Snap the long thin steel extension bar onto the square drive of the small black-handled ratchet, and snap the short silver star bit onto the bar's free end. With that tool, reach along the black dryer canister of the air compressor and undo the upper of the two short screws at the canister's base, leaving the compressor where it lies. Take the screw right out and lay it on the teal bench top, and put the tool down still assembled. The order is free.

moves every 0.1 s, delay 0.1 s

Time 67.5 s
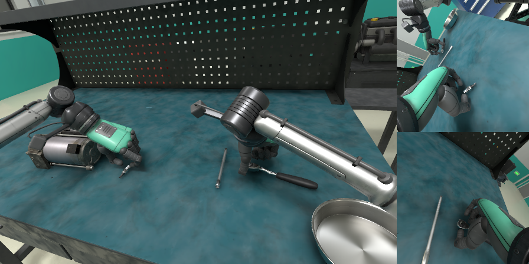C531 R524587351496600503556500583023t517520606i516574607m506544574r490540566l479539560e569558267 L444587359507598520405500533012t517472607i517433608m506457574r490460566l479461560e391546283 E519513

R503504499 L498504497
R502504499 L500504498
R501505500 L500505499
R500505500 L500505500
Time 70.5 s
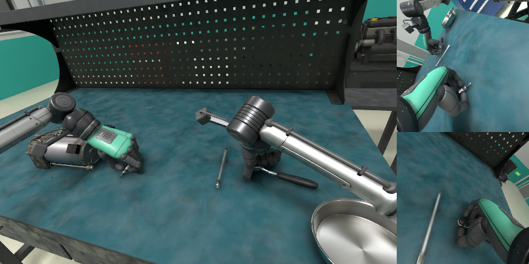C531 R526591351496600503555500583016t517525606i517568607m506544574r490540566l479539560e571561266 L443590358507598520405500533005t517468606i518439608m506457574r490460566l479461560e390547283 E519513

Ri501495500 Lt500498500i500505500
Rt500498500i501495500 Li500502500
Lt501494497i501506497m500500499r500500499l500500499
Ri500495500 Lt502487492i503512492m500500497r500500497l500500497
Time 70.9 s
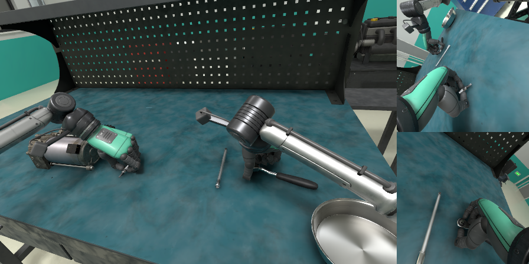C531 R526590351496600503555500583017t516522606i518563608m506544574r490540566l479539560e571561266 L443590358507598520405500533002t517466607i518443608m507457574r490460566l479461560e390547283 E519513

Ri500495500 Lt503482489i504517488l501500497
Lt502485491i504515490m500500497r500500497
Ri501495500 Lt501488495i503513493m500500497r500500497l501499498
Rt500502500i500499499 Lt501493497i502509496m500500497l501499498
